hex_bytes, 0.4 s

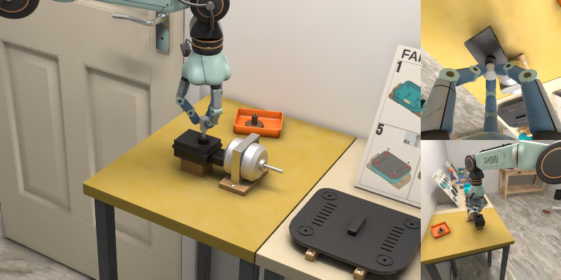R 8 671 1236, -1 100 0, 100 1 -3, 15, tips 0 -16 146, 13 7 146, -13 8 146. Camera 1650, 1 50 86, 100 -3 0

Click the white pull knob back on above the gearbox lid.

8057FC872800800800FFB800800800800800800800800800
